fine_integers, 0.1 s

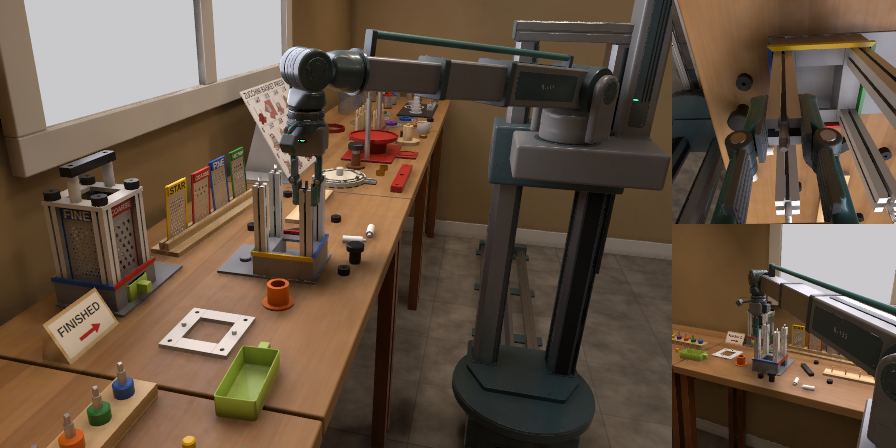R 637 -524 176, 0 0 -100, 2 -100 0, 21. Base. Camera 1564 -239 508, -90 -22 -37, -24 97 2
63681,-52448,17608,31376,292,21,2104,0,0,0

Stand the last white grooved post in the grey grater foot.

63684,-52452,17509,31382,293,9,3421,1,0,0
